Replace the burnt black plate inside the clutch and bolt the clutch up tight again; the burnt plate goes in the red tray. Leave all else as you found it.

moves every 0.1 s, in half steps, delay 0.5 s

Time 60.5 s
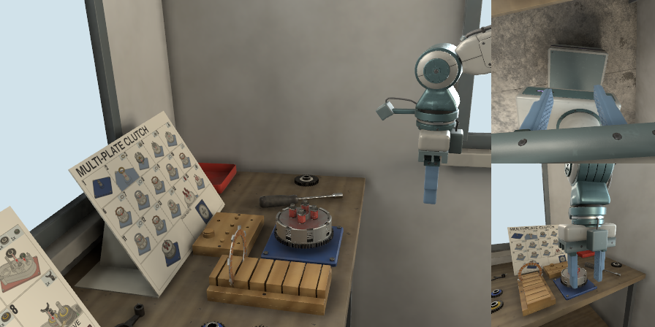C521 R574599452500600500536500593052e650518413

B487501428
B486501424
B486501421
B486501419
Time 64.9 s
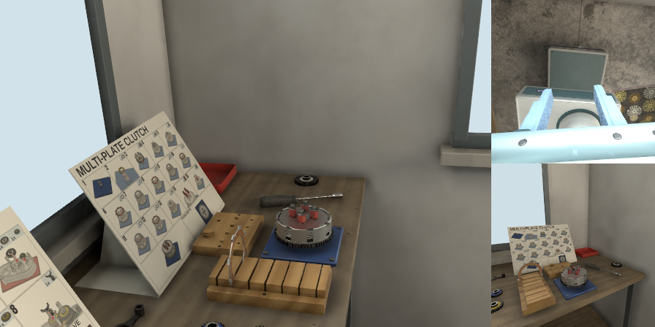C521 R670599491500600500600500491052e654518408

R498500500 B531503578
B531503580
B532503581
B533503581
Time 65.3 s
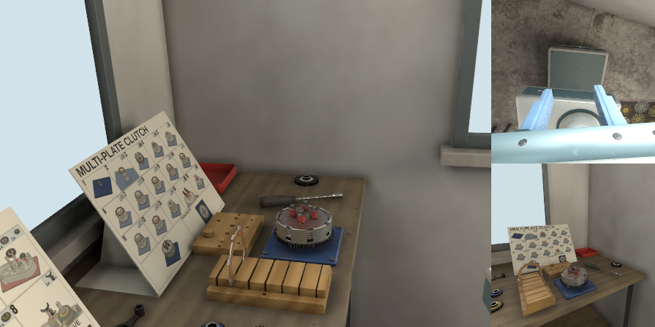C521 R658599502500600500600500510052e658518417

B533503583
B533503583
B532503582
B532503580
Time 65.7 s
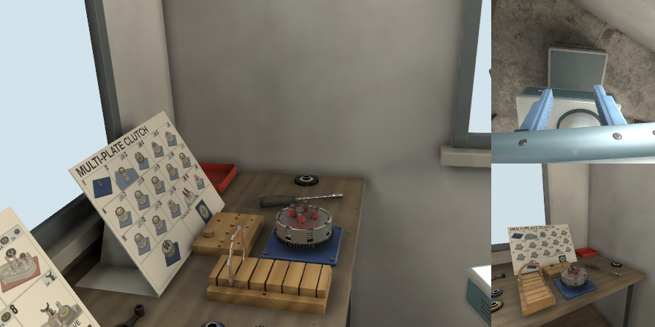C521 R636599513500600500593500536052e659518433

B531503577
B530503574
B528503570
B526503566
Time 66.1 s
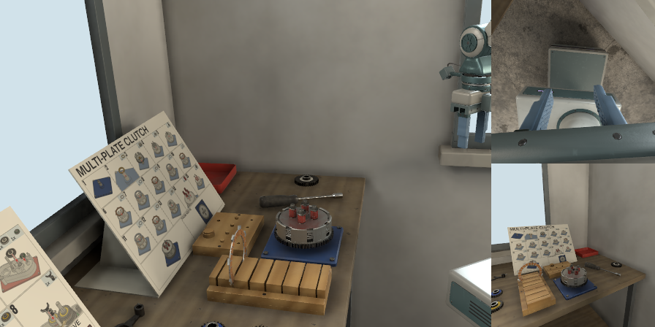C521 R617599518500600500583500556052e657518443

B525502561
B523502555
B520502549
B518502544
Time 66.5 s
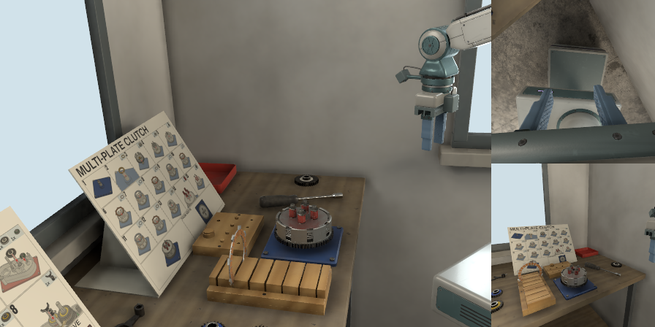C521 R596599518500600500567500574052e653518455

R502500500 B516502538
B513502531
B510501524
B507501518
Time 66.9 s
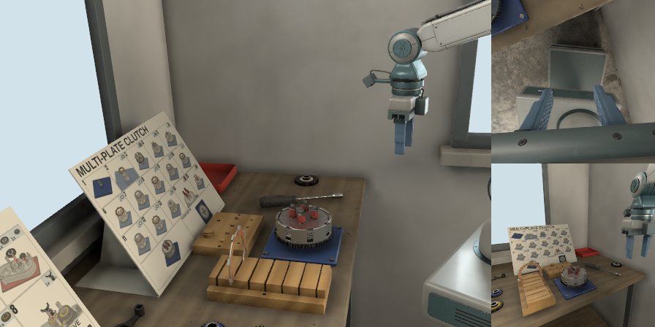C521 R579599514500600500552500586052e647518464

R500500502 B504501512
hold
hold
hold
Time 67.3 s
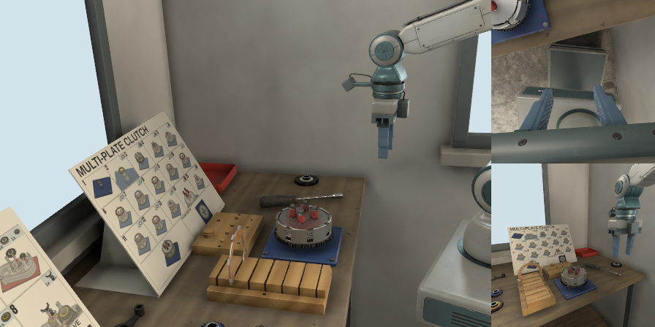C521 R568599510500600500541500591052e642518468

hold
B501500501
B504500509
B510500525
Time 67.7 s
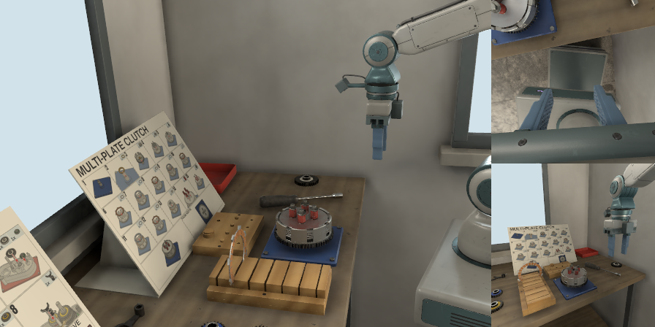C521 R566599509500600500537500593052e640518470

B517501543
B523501554
R498500500 B526501556
B525501554
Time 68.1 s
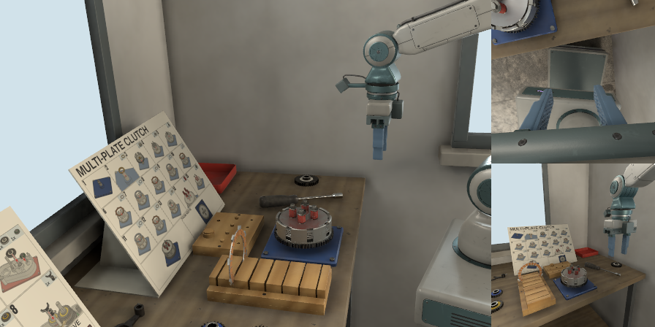C521 R566599509500600500537500593052e640518470

B522501549
B517500540
B510500524
hold
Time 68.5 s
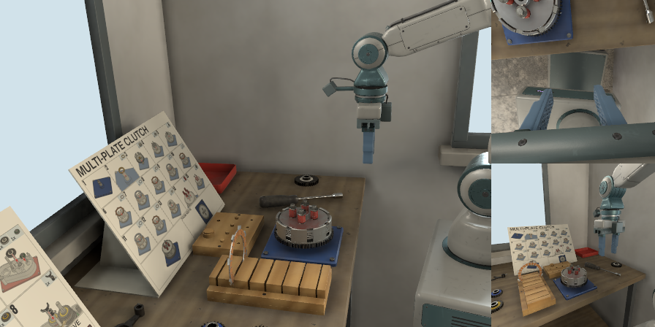C521 R556599503500600500525500597052e636518473

hold
hold
hold
hold
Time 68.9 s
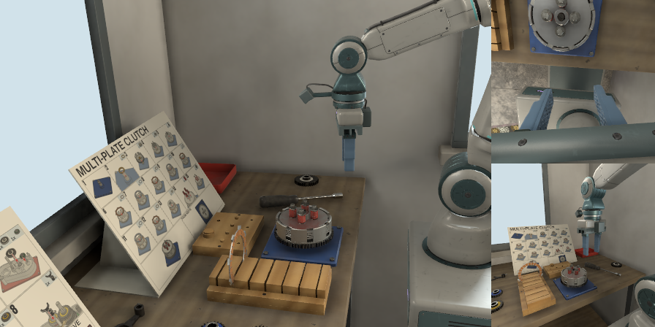C521 R544599494500600500510500600052e627518478

R488508516500498500500 B500500500
R474518536500496500500
R456532562500492500500
R442542580500490500500
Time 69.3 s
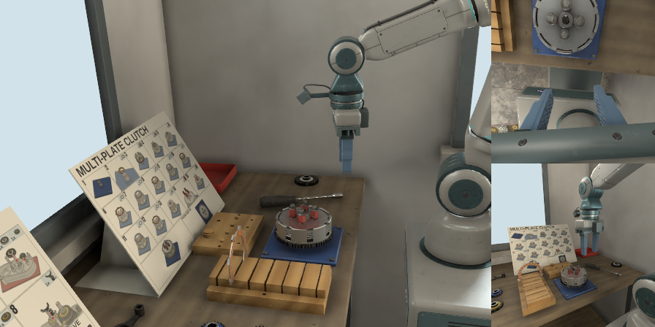C521 R544599494500600500509500600052e627518478

R434548590500488500500
R432550594500488500500
R432550596500488502500
R432550596502488502500
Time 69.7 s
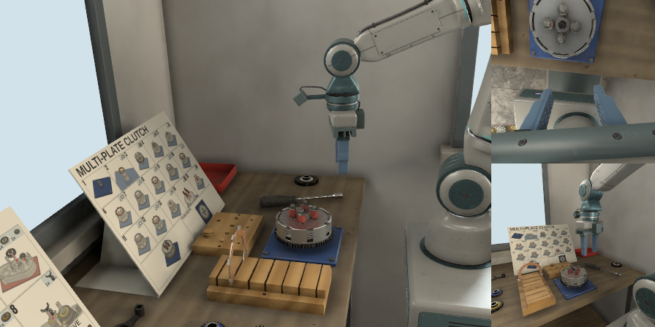C521 R541601497500600500507500600052e623517480

R432550596502488502500
R432548592500488502500
R438544584500490500500
R450540572502492500500
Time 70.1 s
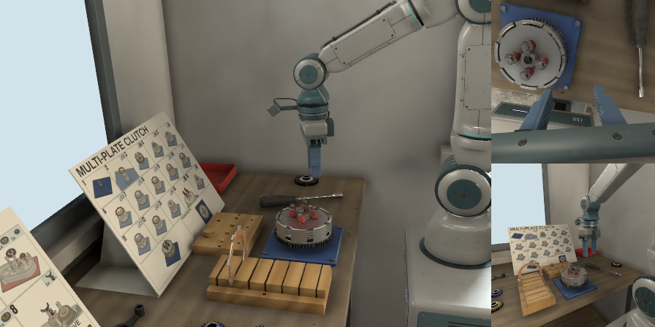C521 R527611515501600499499501600052e602516490

R468534546502492502500
R484528522
R494516506
hold
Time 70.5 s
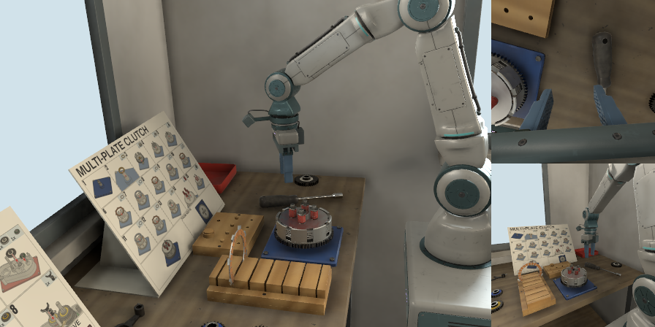C521 R512621536500600499490501599052e581520503

hold
R500498500500498500500
hold
hold
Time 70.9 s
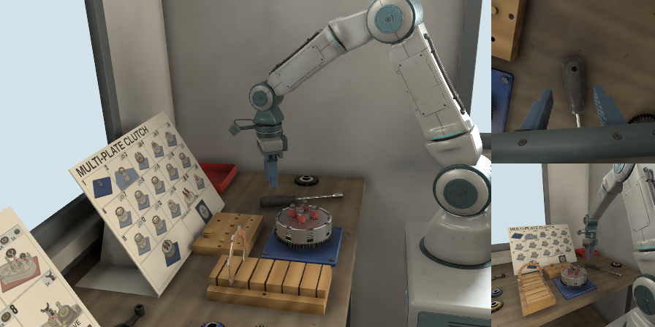C521 R505629546500600500485500599052e571525511

R492516498
R486534496500502500500
R490552496
R498558498
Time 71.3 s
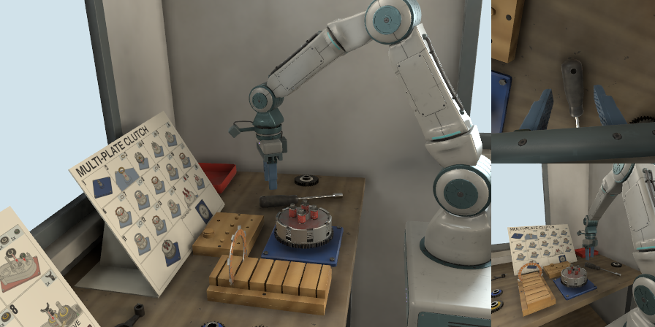C521 R504630546500600500484500599052e570526511

R500550500
R500536500
R500518500
hold
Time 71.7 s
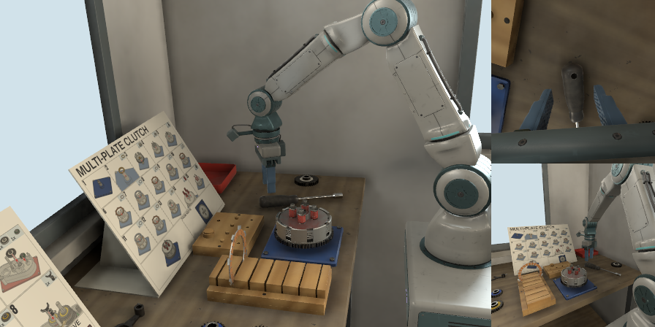C521 R503633546500600500484500599052e568527512

hold
hold
hold
R500500500
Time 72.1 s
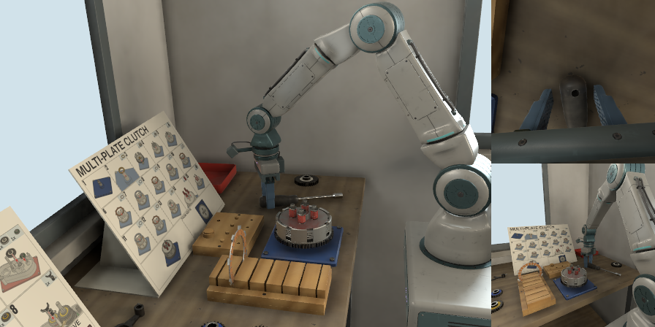C521 R502644546500600500485500599052e563530515

R500504500
R502508500
R502510500
R500510500
R500500500
hold
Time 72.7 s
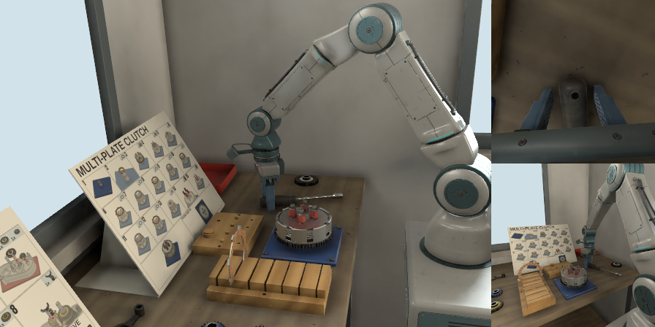C521 R502645546500600500485500599052e562530515

hold
hold
hold
hold
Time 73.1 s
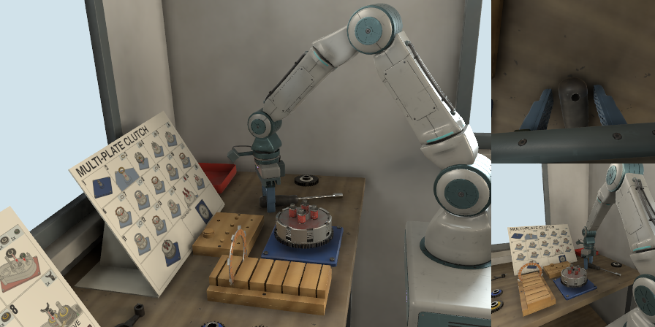C521 R503646546500600500485500599052e562531515

R500500500500500500460
R498500500500500500460
R498500500500500500463
hold
R500500500
hold
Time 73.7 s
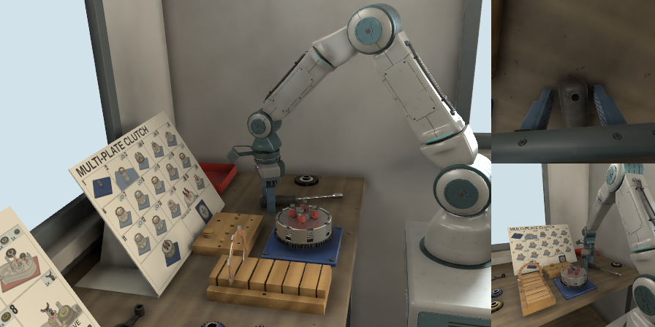C521 R503646546500600500485500599051e562531515

hold
R502486500500500500508
R504472500
R508458502
R510452502500500498508
R514446502
R518442502502500494500
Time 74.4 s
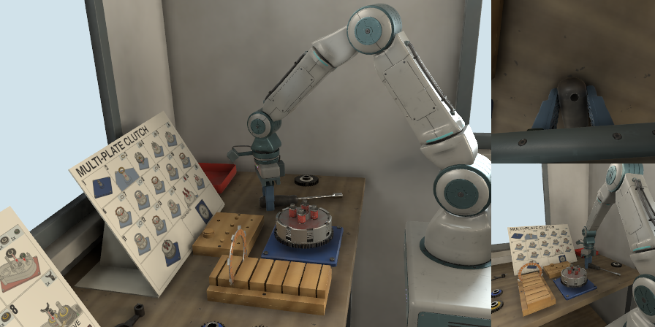C521 R502646546500600500485500599033e562531515

R526440504502500486500
R532438506502500480500
R538438508504500478500
R542440506504500476500
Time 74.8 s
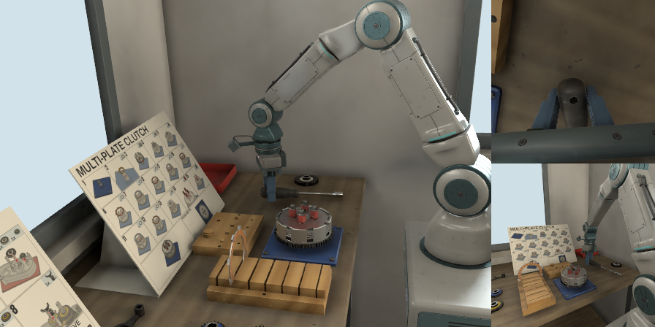C521 R504638546500600500485500599033e566528513

R546446504502500476500
R548448508502500476500
R552454508504500478500
R550460508504500480500
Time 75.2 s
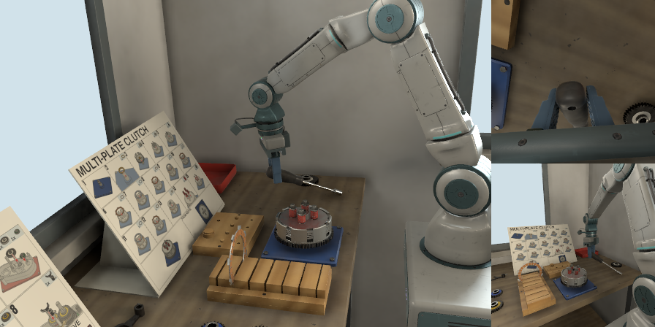C521 R509625547509600501485500599033e572525509

R548466506502500480508
R544472506502500482500
R538478506502500486500
R530482504502500490500
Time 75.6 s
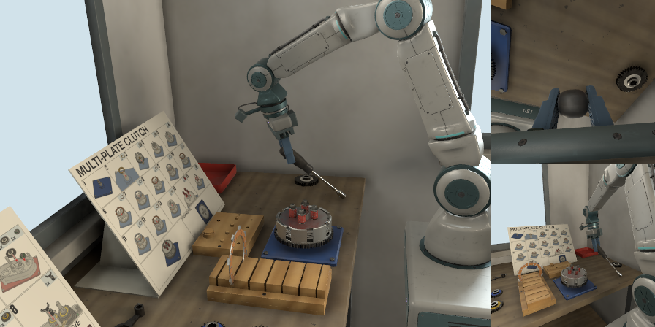C521 R519613548525597504485500599032e575523507

R518490504500500494500
R506498502500500496500
hold
hold
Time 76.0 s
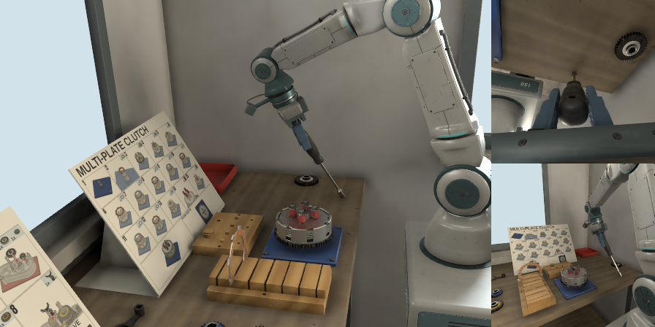C521 R529605550539592506485500599032e578521505

R500498500500500500490
hold
hold
R500496500
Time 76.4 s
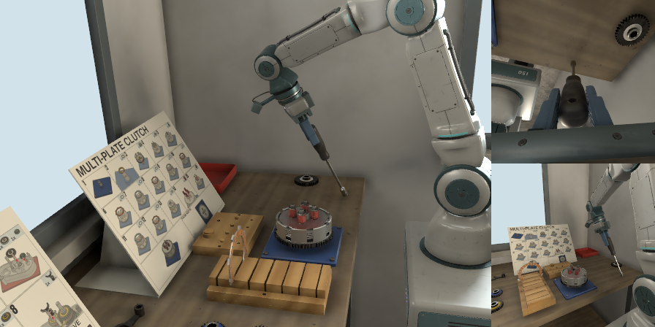C521 R534603551543590507485500599032e579521505

R500480500
R500458496500500502500
R496446480500500508500
R488442462500506512500
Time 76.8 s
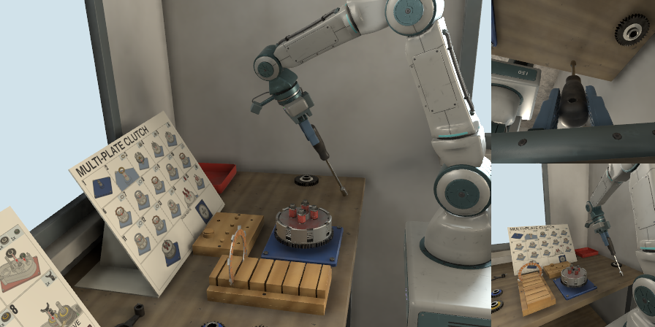C521 R534603551543590507485500599031e579521505

R474446442514538516500
R462452428526574520500
R458456420530592522500
R458458420528596522500
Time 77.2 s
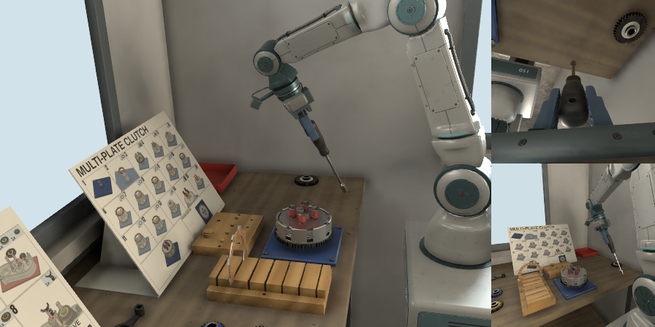C521 R534599551543590507485500599031e580520504

R460460420524596520500
R460460420520598520500
R460460420516598520500
R460460420514600520500
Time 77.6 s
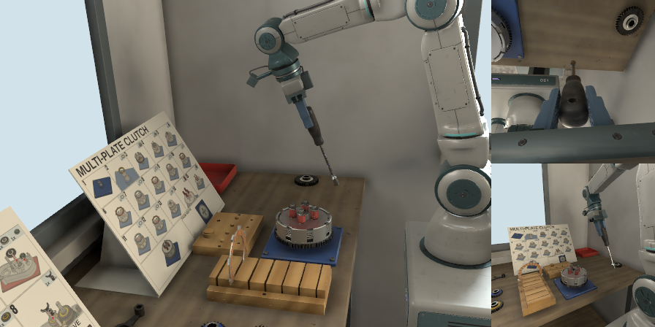C521 R529587539533594505513490599031e587518498

R460462420512600518500
R462466424508600518500
R468474436506600516500
R478484450504602512500
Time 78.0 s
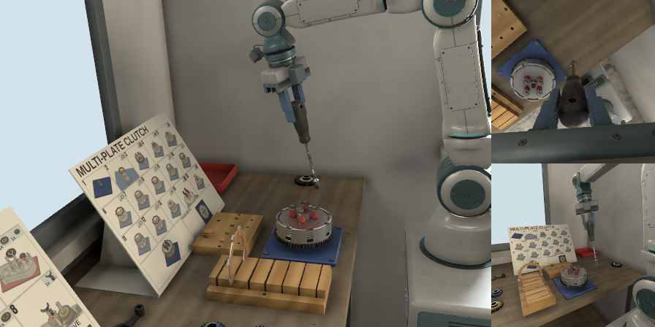C521 R520578521520598504576482562031e592517494

R490502472502602510500
R498518488502594506500
R502514498500558504500
R500506500500520502500
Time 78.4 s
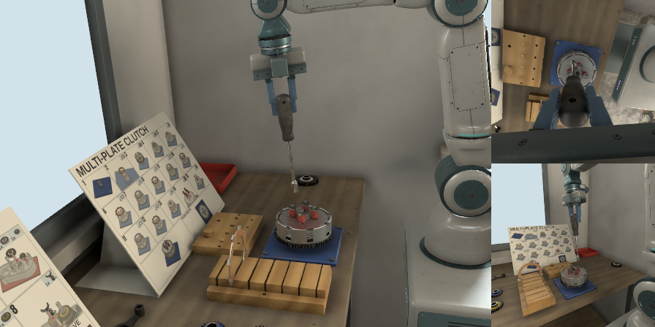C521 R512570504508600501599492493031e594516491

R500500500500504500500
hold
hold
R516500502
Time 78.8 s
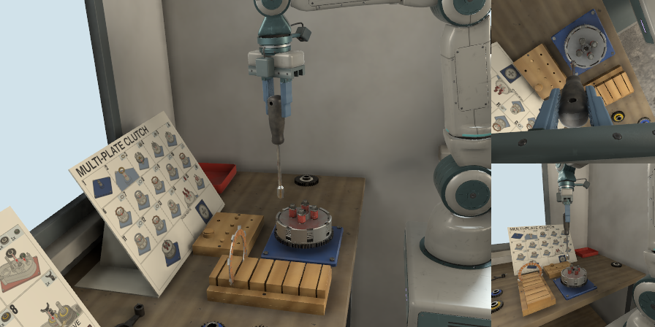C521 R509570497501600500569500427031e596516490

R530502502
R534504502
R528504500
R514502500
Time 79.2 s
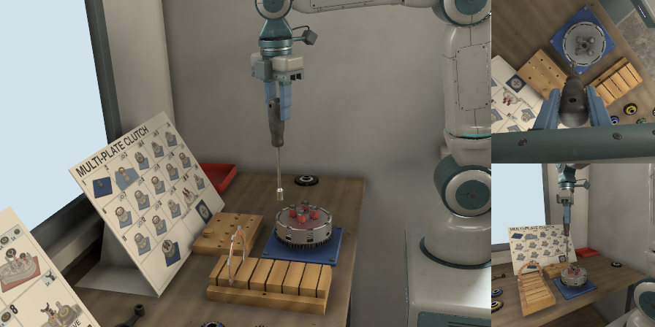C521 R509571497500600500562500421031e596516490

hold
hold
R500498500
R502496500
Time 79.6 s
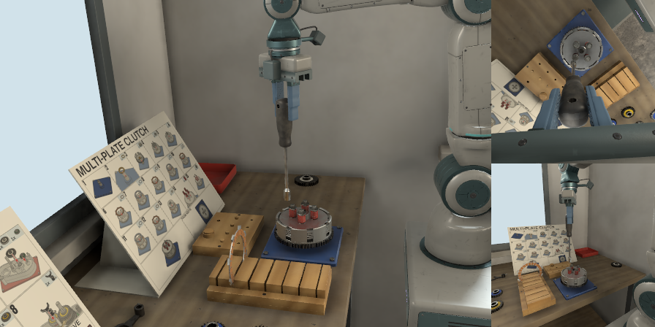C521 R515572497500600500562500421031e602516489

hold
R500500500
R500504500
R500508500
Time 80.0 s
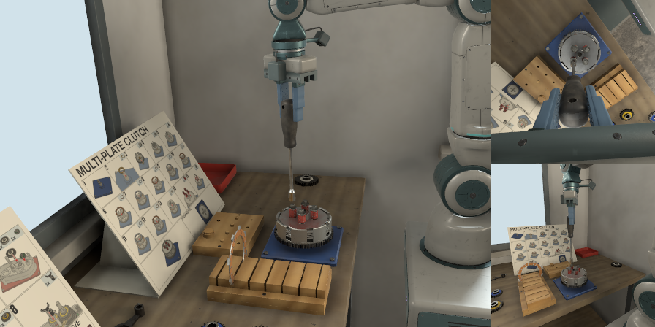C521 R516572497500600500562500421031e603516489

R500508500
R500508500
R500508500
R500508500
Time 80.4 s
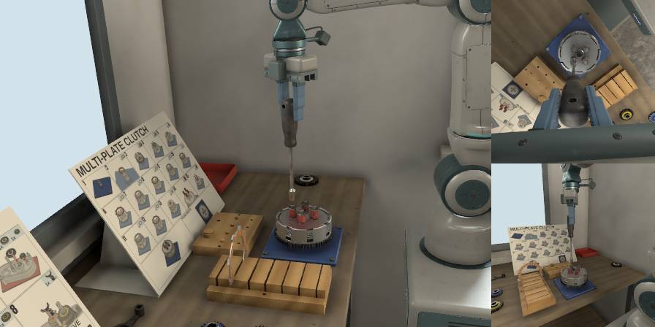C521 R516572497500600500562500421031e603516489

R500508502
R500508500
R500500500
hold
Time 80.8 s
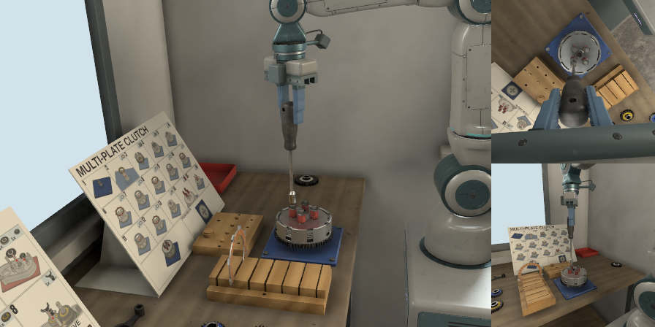C521 R516574497500600500562500421031e603516489

hold
hold
hold
hold
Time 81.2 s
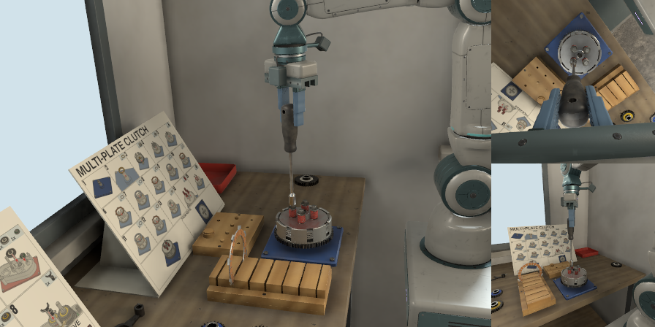C521 R516575497500600500562500421031e603515489

R500498500500510500500
R502496500500532500500
R502496500500548500500
R504496500500554500500
R502498500500546500500
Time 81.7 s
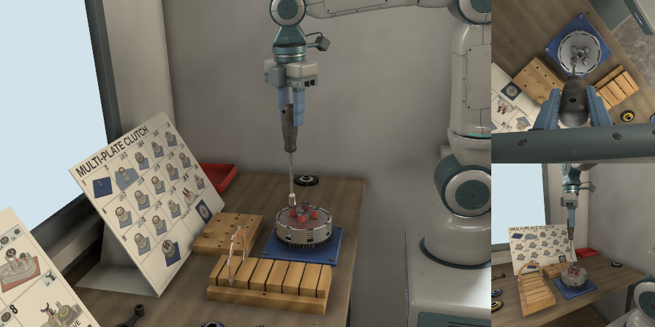C521 R516574497500600500562500421031e603516489

hold
R500502500500506500500
R500506500
R500508500
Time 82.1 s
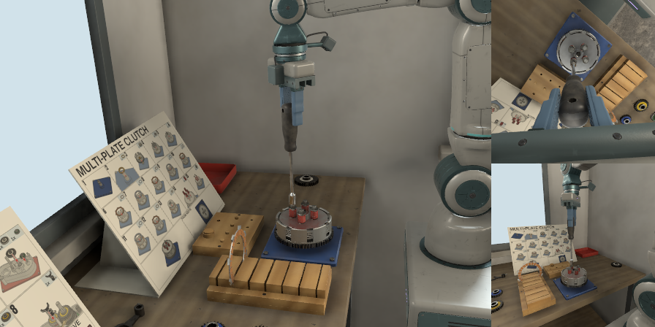C521 R516574497500600500540500408031e603516489

R500508500
R500506500502484500500
R500502502500454500500
R500500504500444500500
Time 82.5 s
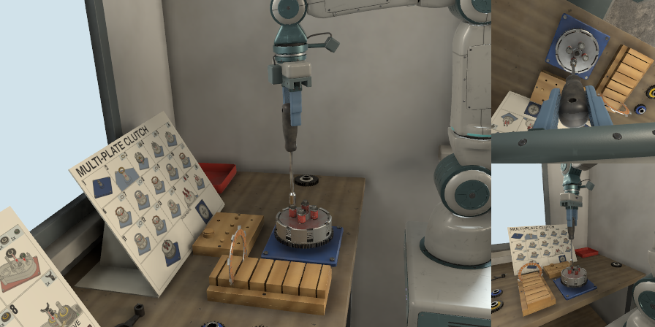C521 R516574497500600500525499403031e603516489

R500500502500466500500
hold
hold
hold
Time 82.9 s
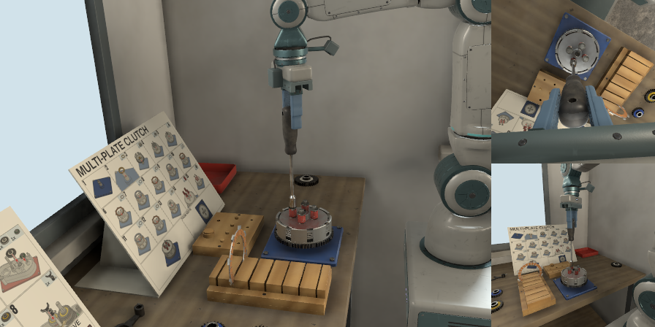C521 R516576497500600500533500406031e603516489

R500500502502508500500
R500500500502514500500
hold
R500500502500504500512
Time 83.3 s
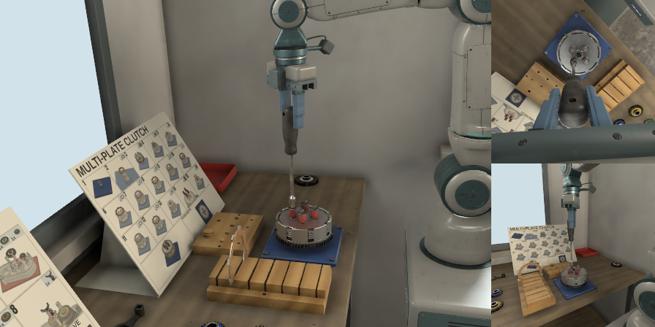C521 R516576497500600499552500415031e603515489

hold
hold
hold
R500502498
